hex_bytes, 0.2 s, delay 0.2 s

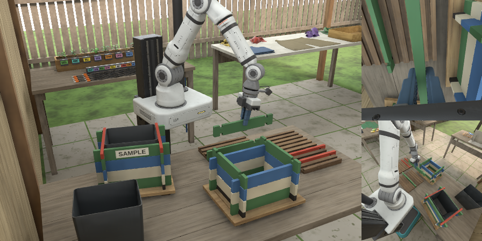R 256 642 1380, -18 98 -7, 39 1 -92, 11. Base. Camera 880, -1 41 91, 100 3 0

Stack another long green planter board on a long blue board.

77CA3675E800800800FF0800800800
